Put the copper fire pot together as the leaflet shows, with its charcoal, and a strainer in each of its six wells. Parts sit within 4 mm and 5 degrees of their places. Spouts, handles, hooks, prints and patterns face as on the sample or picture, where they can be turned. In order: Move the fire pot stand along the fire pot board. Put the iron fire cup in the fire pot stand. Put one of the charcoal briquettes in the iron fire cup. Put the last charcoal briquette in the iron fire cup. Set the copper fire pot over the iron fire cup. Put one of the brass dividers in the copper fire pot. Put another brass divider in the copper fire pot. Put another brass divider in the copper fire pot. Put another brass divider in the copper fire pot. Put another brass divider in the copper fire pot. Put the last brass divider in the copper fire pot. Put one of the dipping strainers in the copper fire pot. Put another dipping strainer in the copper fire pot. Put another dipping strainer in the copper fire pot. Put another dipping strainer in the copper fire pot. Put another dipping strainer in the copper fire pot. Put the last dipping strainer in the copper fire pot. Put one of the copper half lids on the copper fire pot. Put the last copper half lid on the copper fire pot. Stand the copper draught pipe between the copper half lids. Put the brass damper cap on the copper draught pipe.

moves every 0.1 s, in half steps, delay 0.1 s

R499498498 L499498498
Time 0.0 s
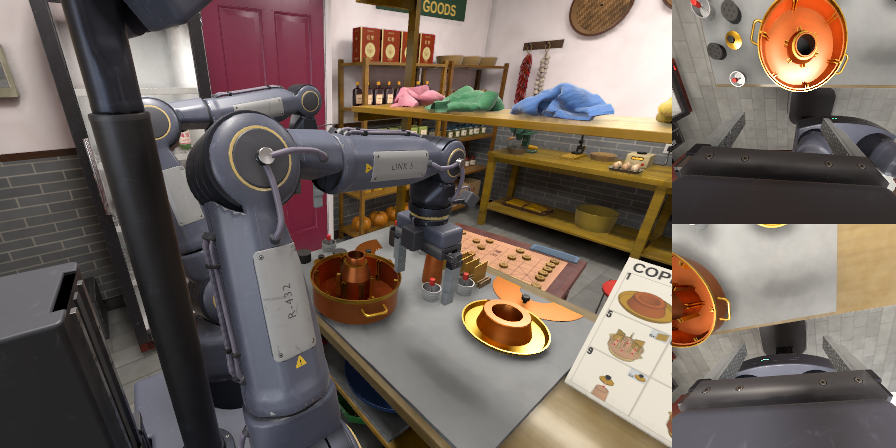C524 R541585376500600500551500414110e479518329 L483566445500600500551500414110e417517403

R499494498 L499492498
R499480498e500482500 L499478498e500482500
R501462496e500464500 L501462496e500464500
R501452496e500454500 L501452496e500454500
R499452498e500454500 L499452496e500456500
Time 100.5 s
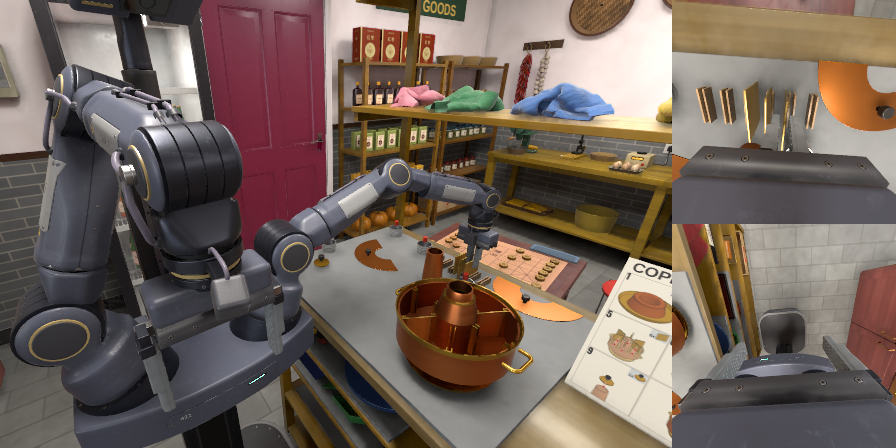C524 R471573316500600500421500439110e417506371 L611635478500600500556500417012e537557459

hold
hold
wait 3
L497496497
hold
hold
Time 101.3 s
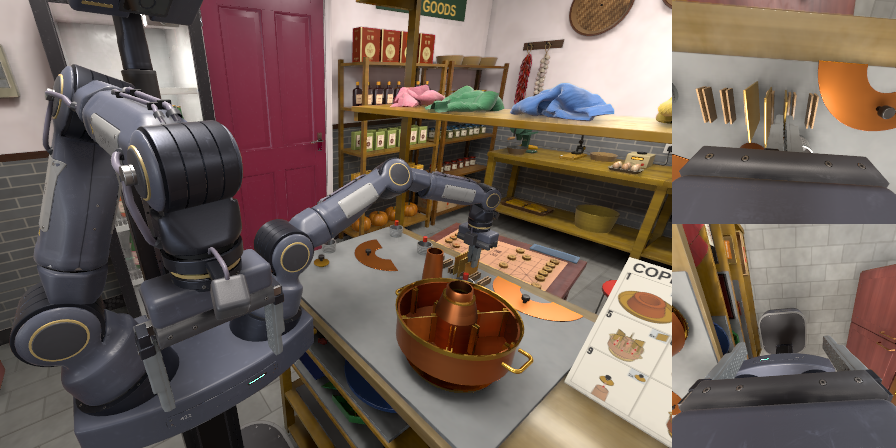C524 R471573316500600500421500439110e417506371 L611635478500600500556500417002e537557459

hold
L498478501
L496458501
L487428494501498498500
L473412484500496500500
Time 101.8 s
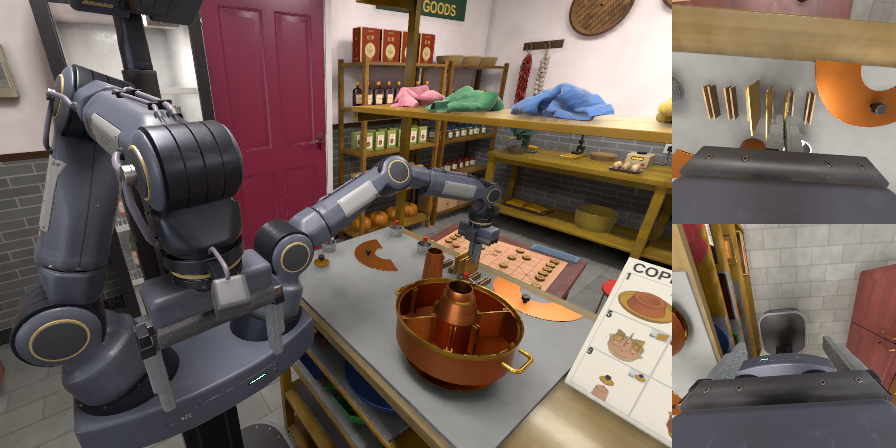C524 R471573316500600500421500439110e417506371 L611630478500600500556500417002e536555459

L449420468500492500500e451414497
L427444447500490500500e435404495
L414474433500490500500
L415488425500490500500
L420484420499488502500
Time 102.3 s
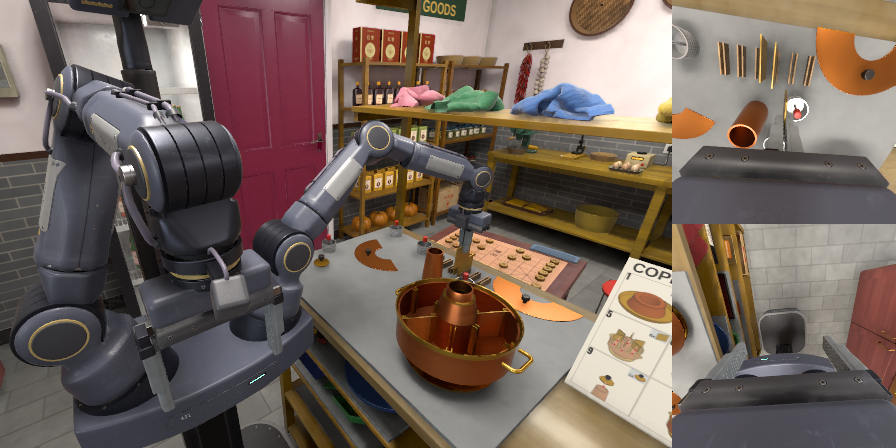C524 R471573316500600500421500439110e417506371 L595616466501600500562500421002e523534457

L430466421499488502500
L438444423499490502500
L445428427498490499500
L454418432498490499500
L461412436500490500500
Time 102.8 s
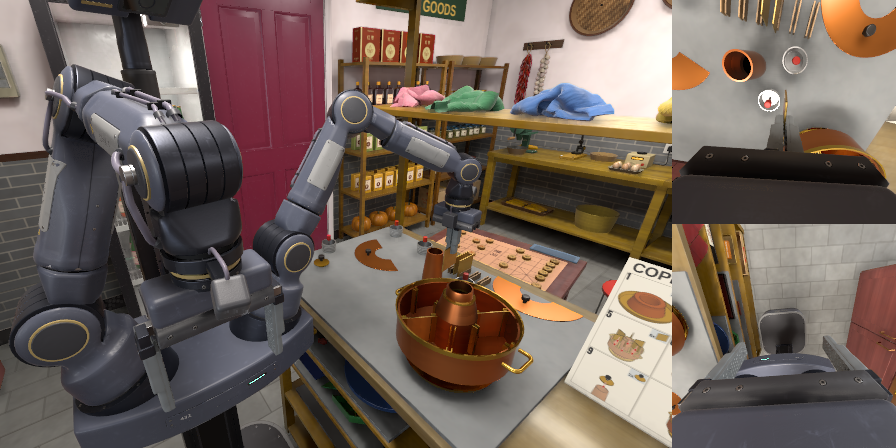C524 R471573316500600500421500439110e417506371 L580605447501600500569500428002e509516445

L467408437499490502500
L469408440499490502500
L469406438500490500500
L470406436500488500500
L472410434498488499500
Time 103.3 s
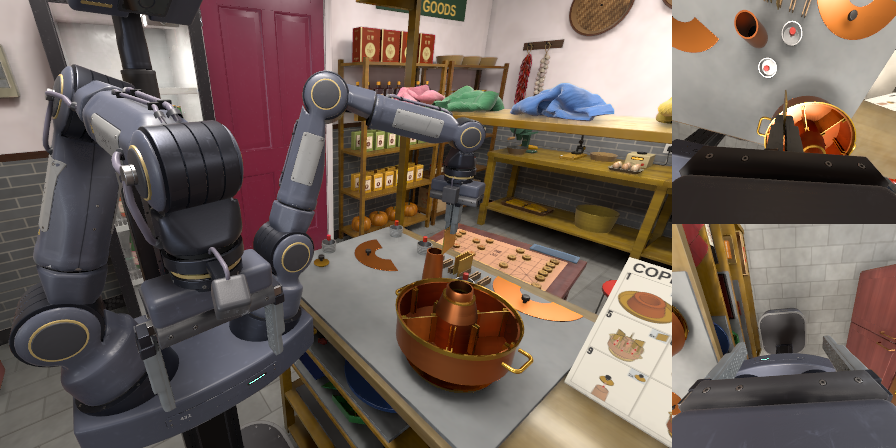C524 R471573316500600500421500439110e417506372 L572582431500600501576500435002e496506434

L475410431498490499500
L473418424500490500500
L473430416500490500500
L472456405500490500500
L474484398500490500500
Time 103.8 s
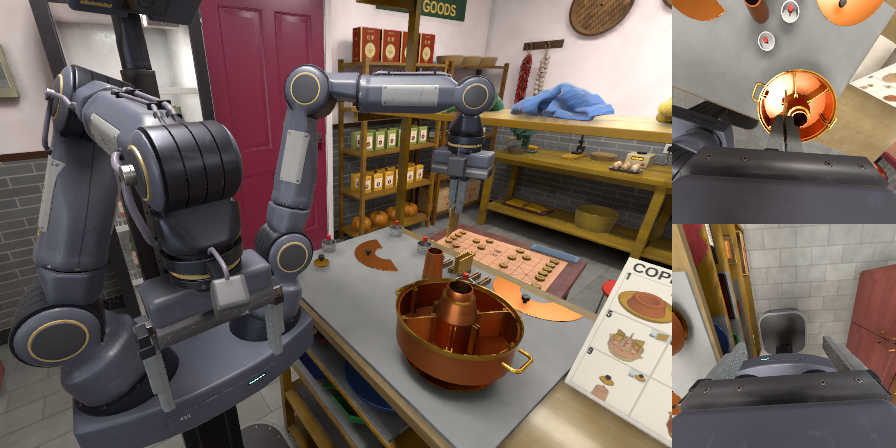C524 R471573316500600500421500439110e417506372 L566563414500600500581500442002e489503430

L475522400500490500500
L477550409498488499500
L481570418498488499500
L483580425498490499500e560524522
L486588430500490500500e572532524
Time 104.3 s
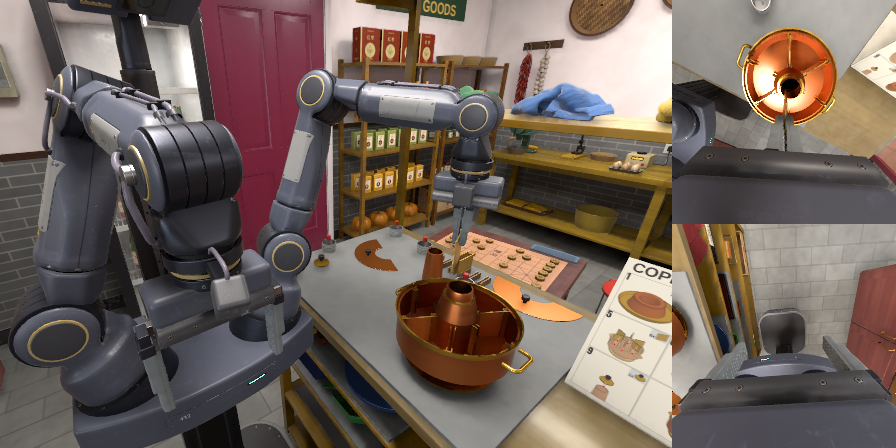C524 R471573316500600500421500439110e417506372 L560572387500600500587500451002e495506433

L487588441498488499500e572536515
L486588451498490499500
L490582466498492499500
L494562484
L495546495500498500500
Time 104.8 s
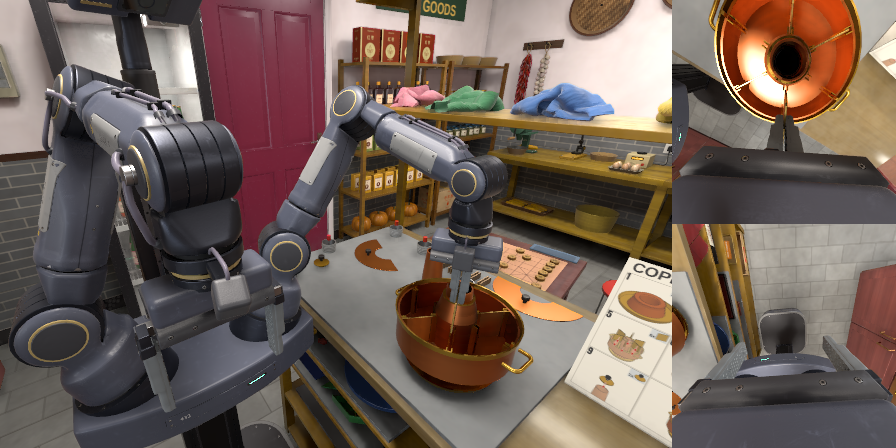C524 R471573316500600500421500439110e417506372 L558595375500600500591500458002e512514436

L498524501
L498514501
hold
hold
hold
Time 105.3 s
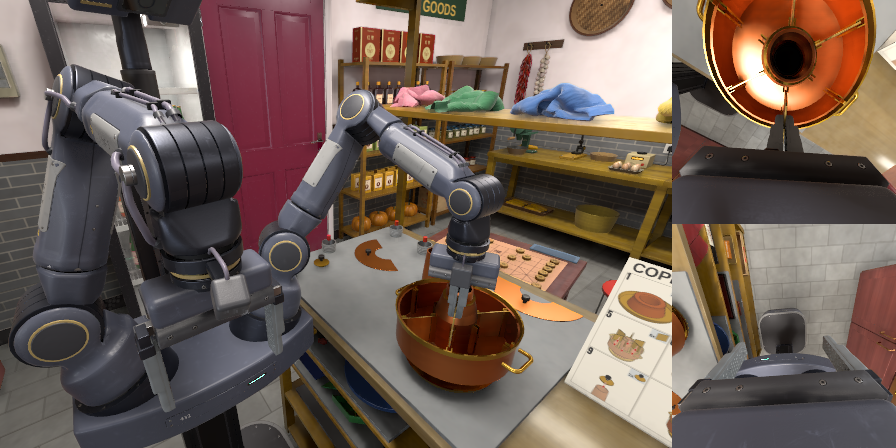C524 R471573316500600500421500439110e417506372 L558600375500600500591500458002e516516436

hold
hold
L498498501
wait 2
L498496501
hold
L498498501
L498508501
L498518501
L498526501
L498532501e521516506
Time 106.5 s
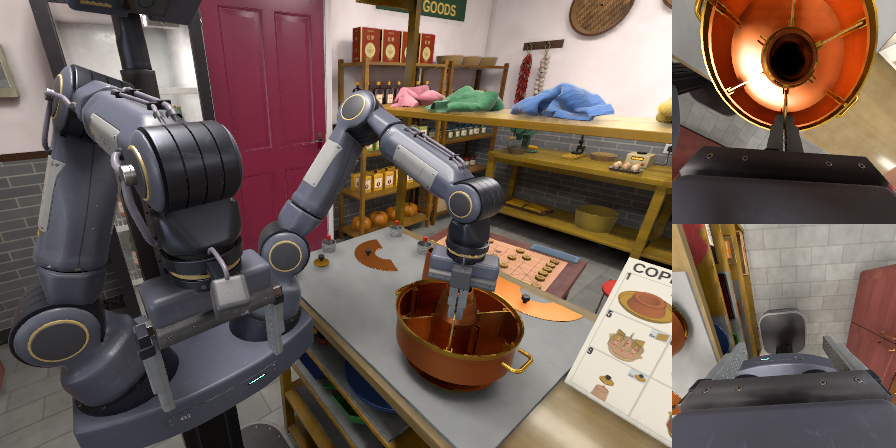C524 R471573316500600500421500439110e417506372 L558602375500600500591500458002e517517436

L498538501
L498542501
L496544499
L496544499
L498538499
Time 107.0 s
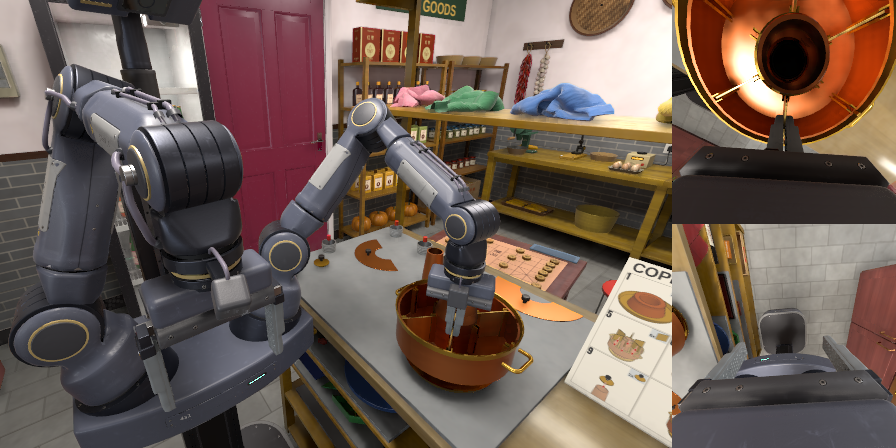C524 R471573316500600500421500439110e417506372 L558613375500600500591500458002e522521436

L498530501
L498520501
L498510501
L498502499
hold
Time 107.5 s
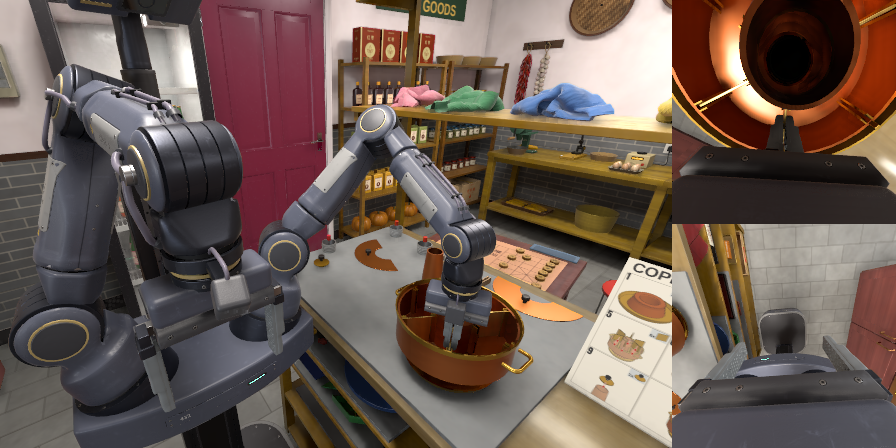C524 R471573316500600500421500439110e417506372 L558620375500600500591500458002e526524436

hold
hold
L498498501500500500514
hold
hold
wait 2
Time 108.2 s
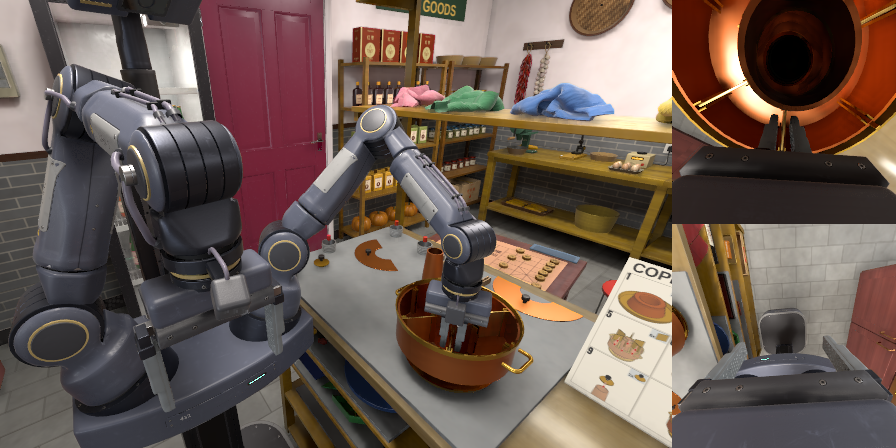C524 R471573316500600500421500439110e417506372 L558621375500600500591500458016e526524436

hold
hold
hold
L496480499
L496458501e482486505
L498428501e467474508
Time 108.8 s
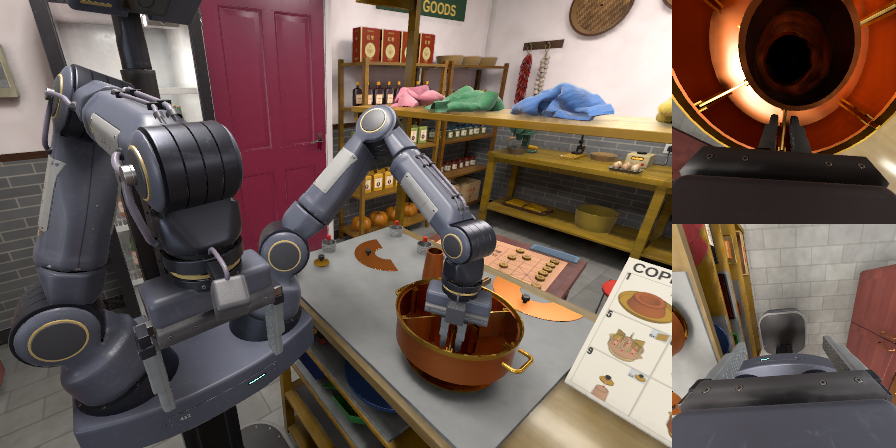C524 R471573316500600500421500439110e417506372 L558620375500600500591500458016e525523436

L497408503e455466505
L503398513e448462502
L511406530500502500496e445466504
L524424558500506500500e444470508
L534446582500510500500e450476509
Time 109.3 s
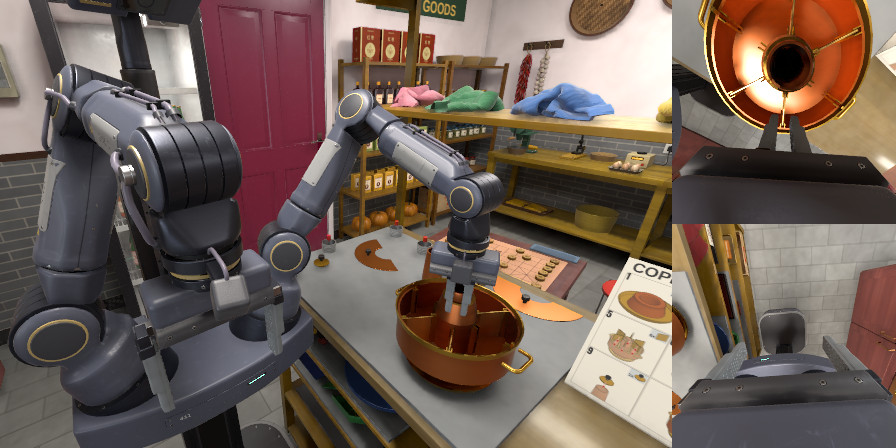C524 R471573315500600500421500439110e417506372 L559600377500600500591500458016e514515437

L542466598500512500500
L543480601500514500500
L543492601502514501500
L543502601502514501500
L543516601501514498500
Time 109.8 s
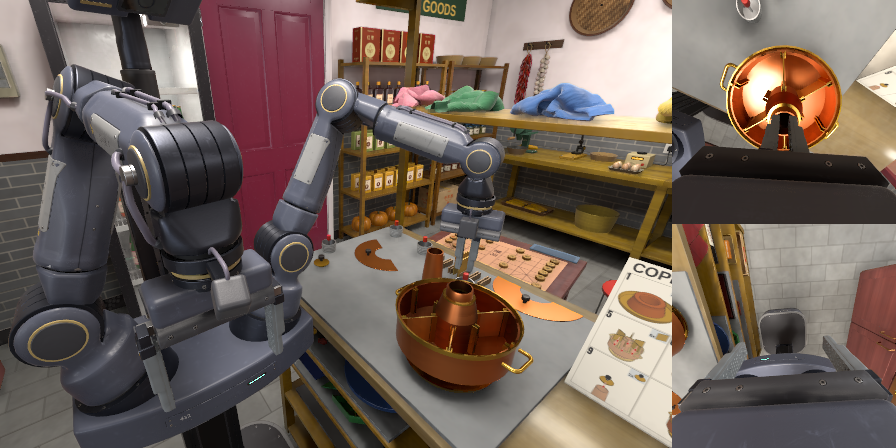C524 R471573316500600500421500439110e417506372 L570590401500600500586500448012e504511439

L541528600501514498500
L540538598500512500500e527528538
L540542596502512501500e533536546
L539546593501514498500e533540546
L540548591501514498500
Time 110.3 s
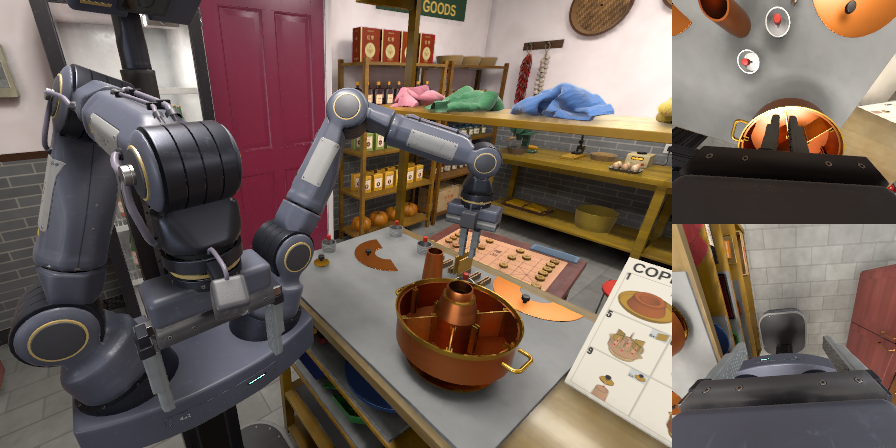C524 R471573316500600500421500439110e417506372 L582597427500600500579500439012e509516446

L540546591501512498500
L541544594502512501500
L541538594500514500500
L540532596501514498500
L541522600501512498500e531562537
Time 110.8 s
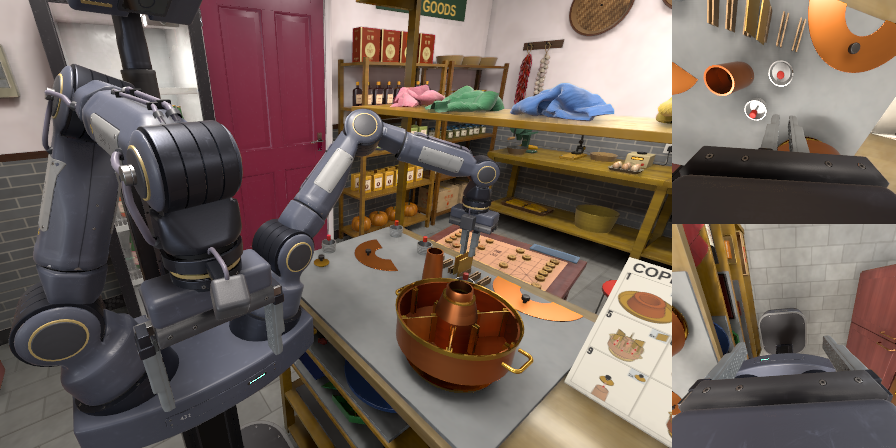C524 R471573316500600500421500439110e417506371 L593609450499600500571500429012e518529457

L544516599501512498500e537568533
L545516601500514500500e543578526
L542520596502514499500e545578516
L533538577502510499500
L523554554502508499500
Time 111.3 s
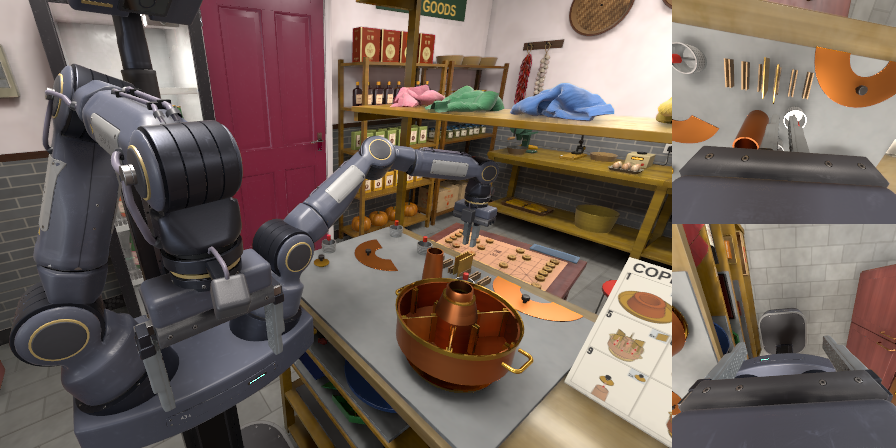C524 R471573316500600500421500439110e417506371 L604614474500600499563500422012e528546464

L511554528500506500500
L504540509
L498524499
L497514497
hold
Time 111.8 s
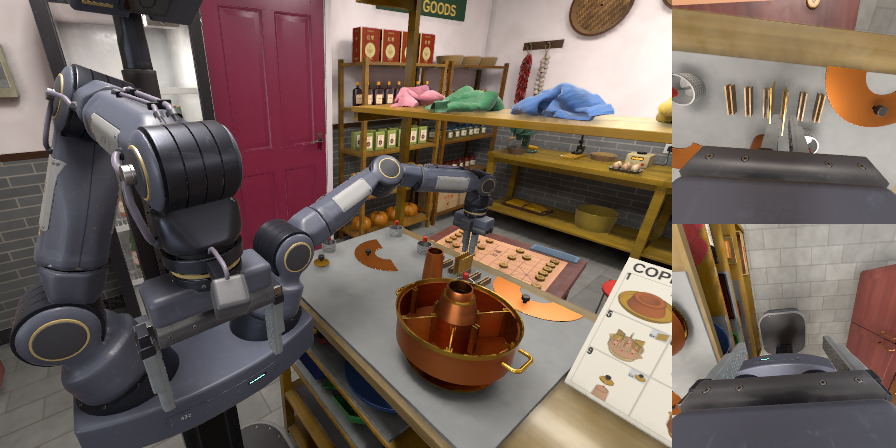C524 R471573316500600500421500439110e417506371 L608627484500600500559500419012e533557465

hold
hold
L496514499501502498500
L497530497
L495536497500502500500
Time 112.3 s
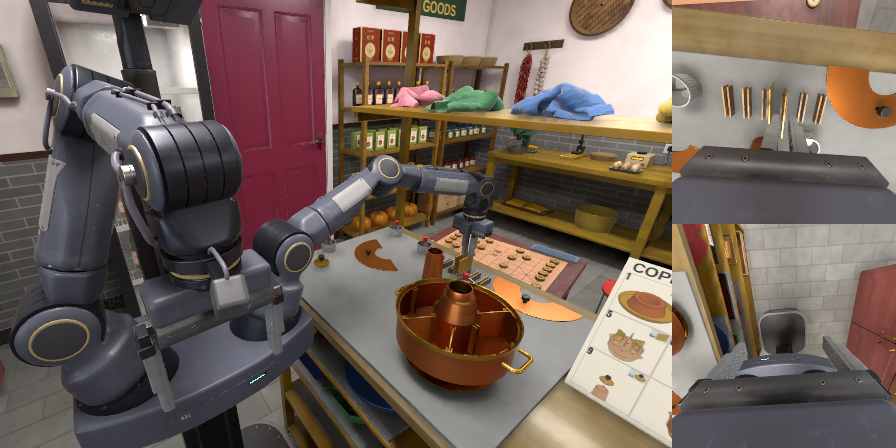C524 R471573316500600500421500439110e417506371 L608630483501600500558500418012e532557466

L496530499
L496518499
hold
hold
L498498499500500500488
L498498499
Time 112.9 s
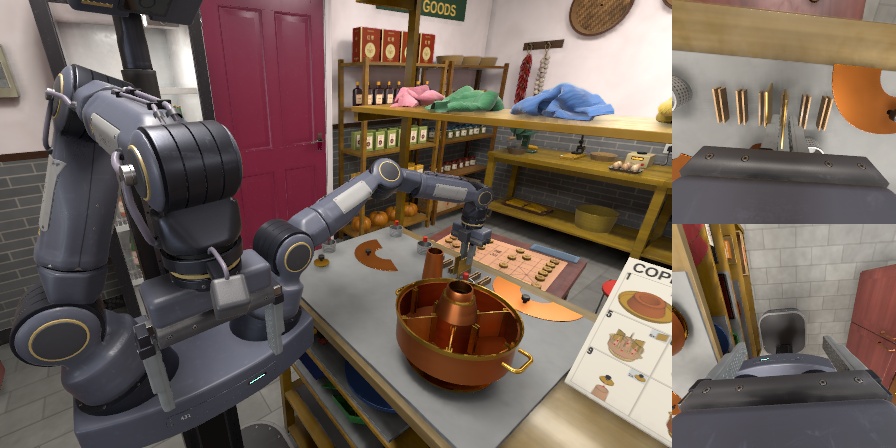C524 R471573316500600500421500439110e417506371 L608635483500600500558500418012e533559467

hold
hold
hold
hold
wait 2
L498480499
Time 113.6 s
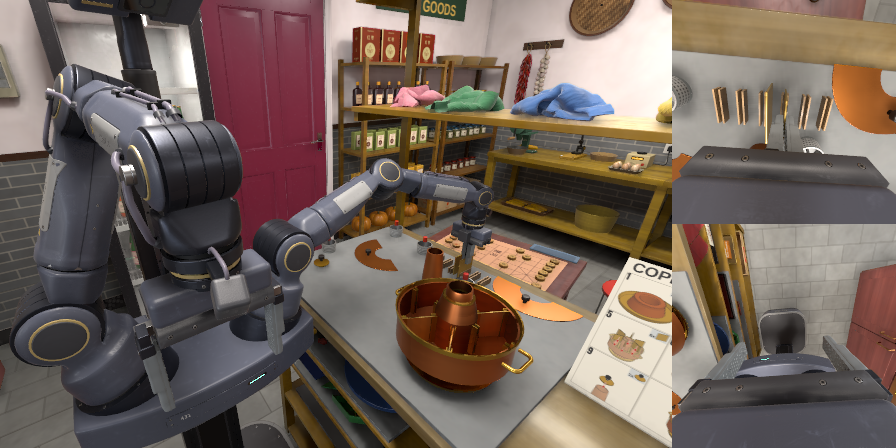C524 R471573316500600500421500439110e417506371 L608635483500600500558500418002e533560467

L496458499
L490426491501506498500
L479412480500512500500e474446497
L461424454500524500500e458432503
L445452429500534500500
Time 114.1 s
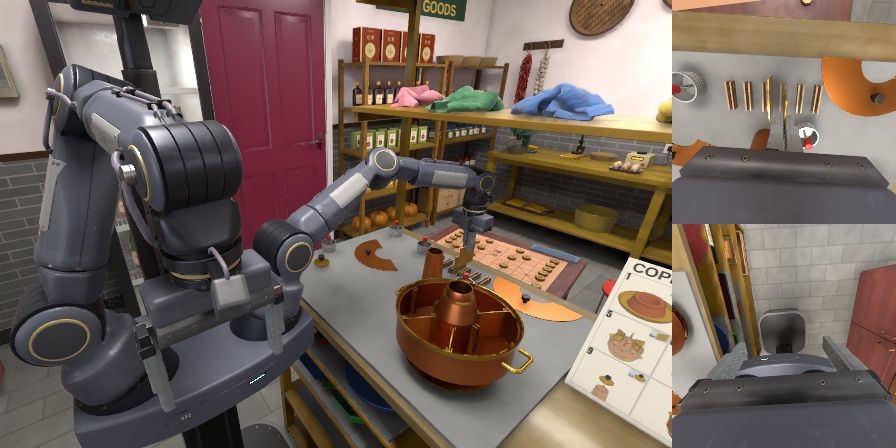C524 R471573316500600500421500439110e417506371 L606623481501600500554500416002e530552466

L441476410500538500500
L447486403499540502500
L459482398499540502500
L471468401500538500500e481462478
L477450401498540499500
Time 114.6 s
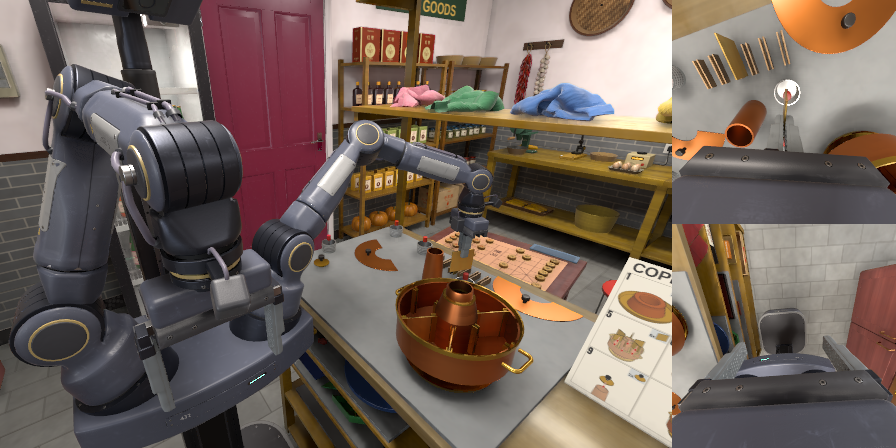C524 R471573316500600500421500439110e417506371 L594616460500600501525501403002e519534463

L482442406498540499500
L487438410500538500500
L490436408500538500500
L492434407500540500500
L491440409500540500500e512494478
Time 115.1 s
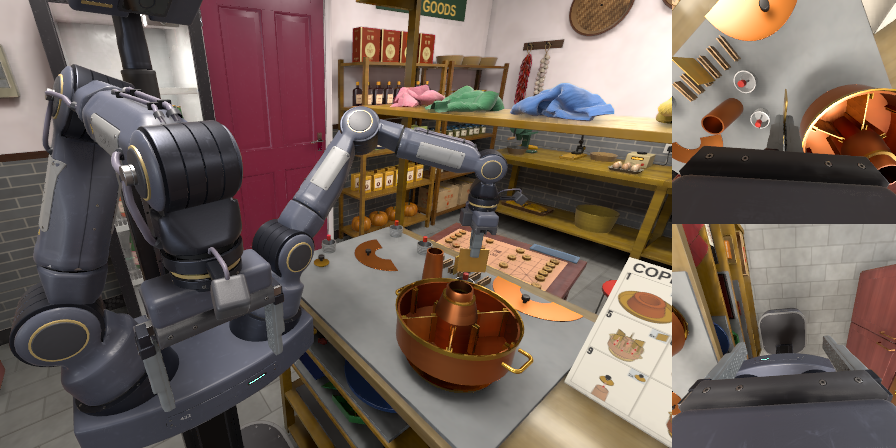C524 R471573316500600500421500439110e417506372 L590601433501600500487500401002e516526455

L493444403500540500500
L491452402499538502500
L490458398500538500500
L487464395498540499500
L481474395498538499500
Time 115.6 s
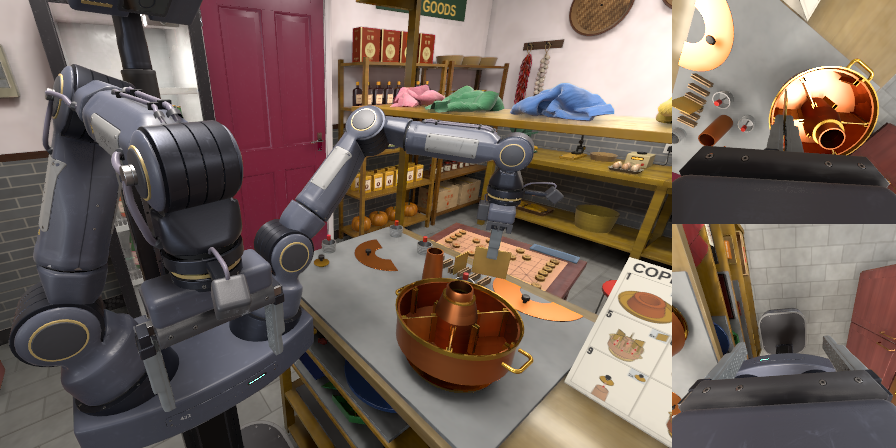C524 R471573316500600500421500439110e417506372 L588588407500600500453501412002e520525448

L474482396500538500500e533514470
L466496396500540500500e533516470
L460512402500540500500e532518473
L462538426498536499500
L470558450498530499500
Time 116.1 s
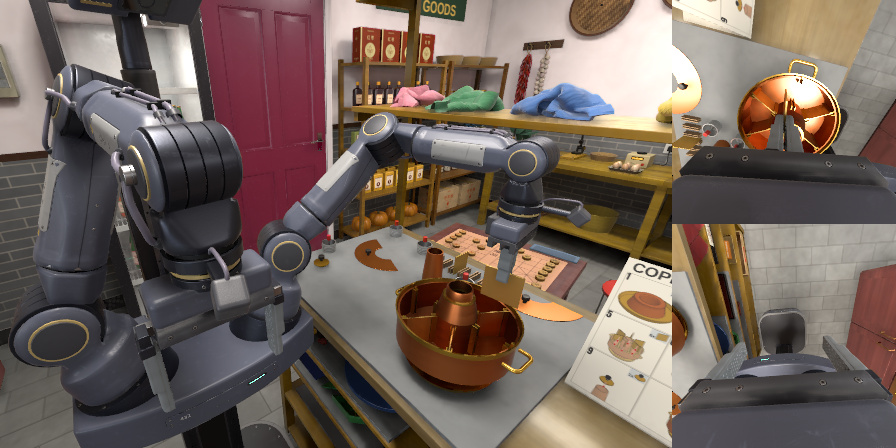C524 R471573315500600500421500439110e417506372 L581588381500600500425500433002e528528440

L483558477500518500500
L492544492
L496526499
L498516501
hold
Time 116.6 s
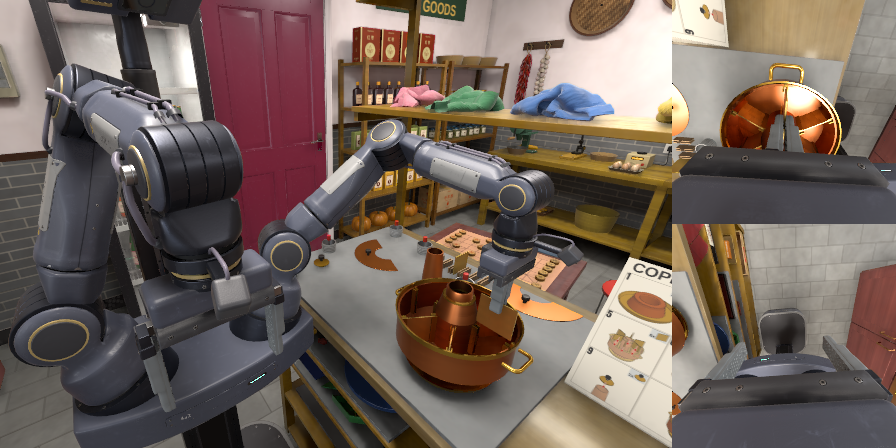C524 R471573316500600500421500439110e417506372 L579600376500600500419500442002e532532439

hold
hold
L496506501
L496518501
L498528501e511516505
L498532501e513520506
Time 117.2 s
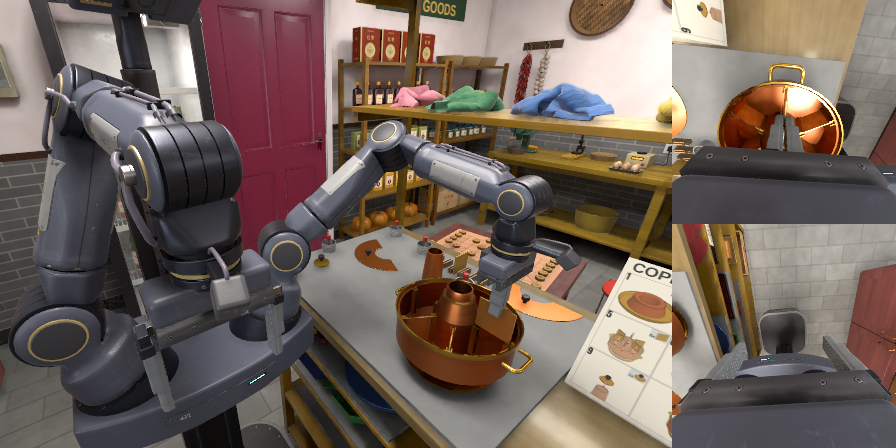C524 R471573316500600500421500439110e417506372 L578602377500600500419500442002e533533440

L498538501
L498542501
L498544501
L496544501
L498536501
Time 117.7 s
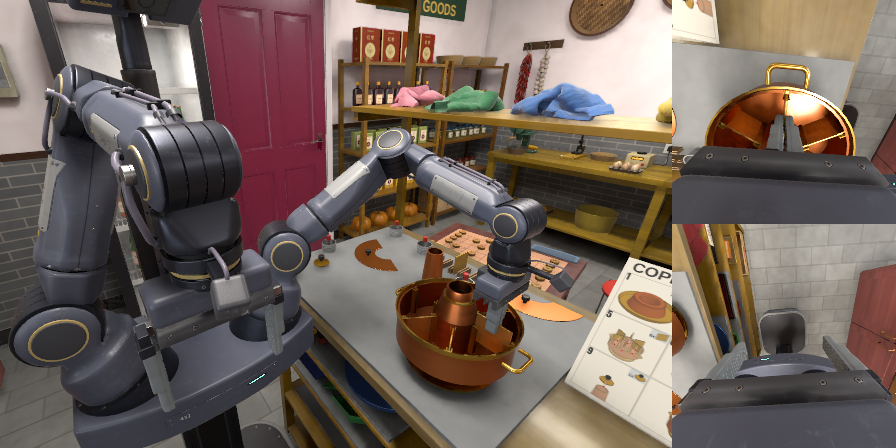C524 R471573316500600500421500439110e417506372 L579613377500600500419500442002e536537440

L498528499
L498518499
L496512499
hold
hold
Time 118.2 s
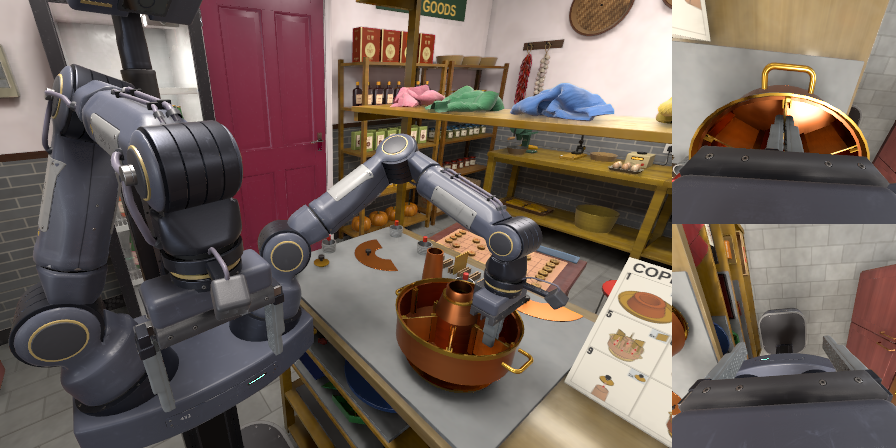C524 R471573316500600500421500439110e417506372 L579620377500600500419500442002e538540440

L498498501
hold
L498498501500502500514
hold
hold
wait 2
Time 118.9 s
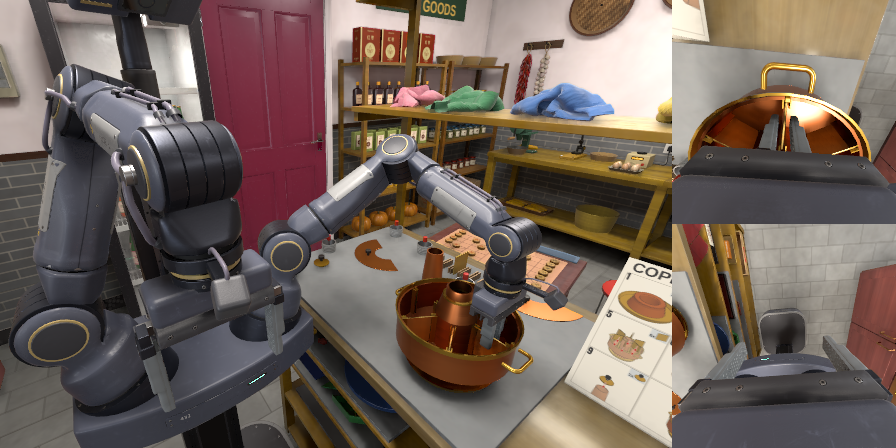C524 R471573316500600500421500439110e417506372 L579621377500600500418500443016e538540440

hold
L498480499
L498458501500498500500e491488504
L503432513500492500500e479476509
L508418531500484500500e470466513
L518432557500472500500e465468522
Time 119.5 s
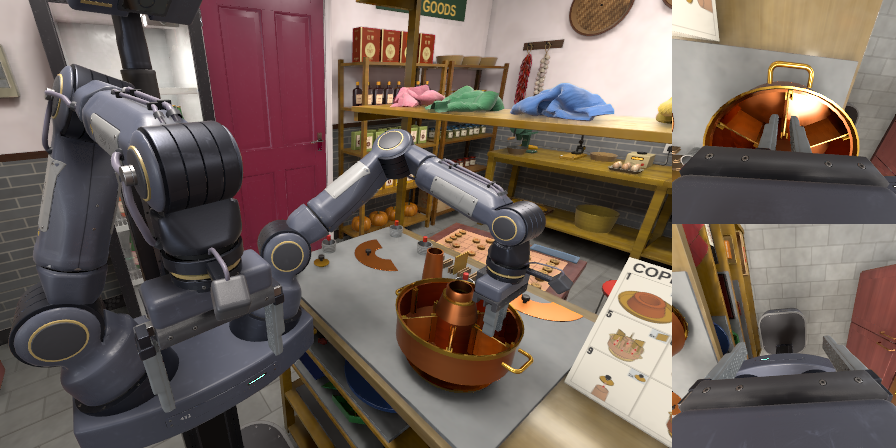C524 R471573316500600500421500439110e417506372 L579611379500600500420500439016e536537441

L526458580500464500500
L530482595500462500500
L529494599500462500500
L527502598500460500500
L527504600501460498500e480498530
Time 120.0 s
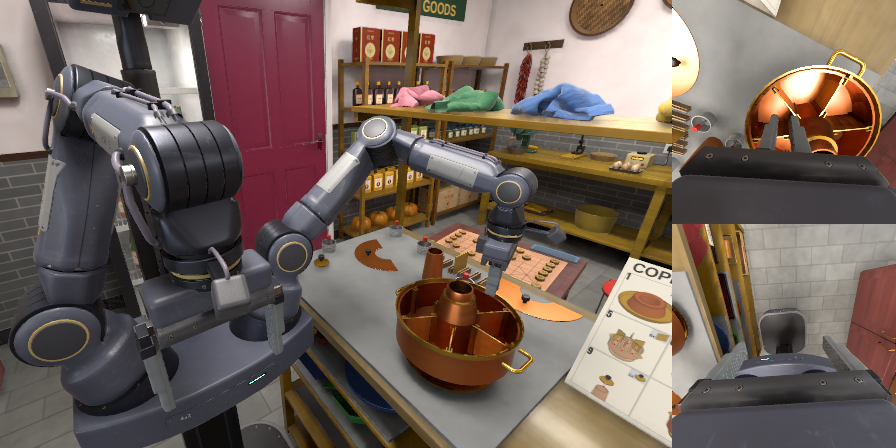C524 R471573316500600500421500439110e417506372 L587604400500600500443500418016e527531448

L522504601500460500500e482502530
L522504603500460500500e484504527
L522506603500460500500e487504524
L520508601501460498500e491508525
L519512600502462499500
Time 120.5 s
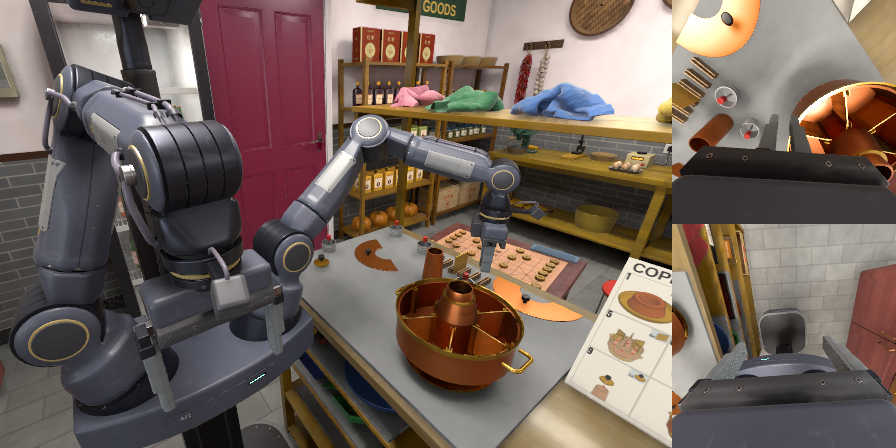C524 R471573316500600500421500439110e417506371 L593605426500600499476499403016e522531454

L517514600502462501500
L518518602500460500500
L516520602500460500500
L516520602501460498500
L516520602501460498500e512538526
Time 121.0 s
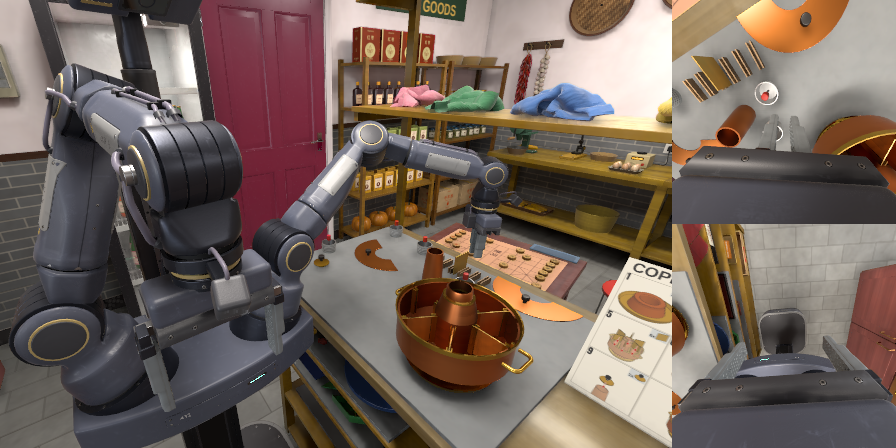C524 R471573316500600500421500439110e417506371 L598609449500600500507500400016e522535460

L519518600500460500500
L519518600500462500500
L519516598501462498500
L517522598502460499500
L516534585502464501500
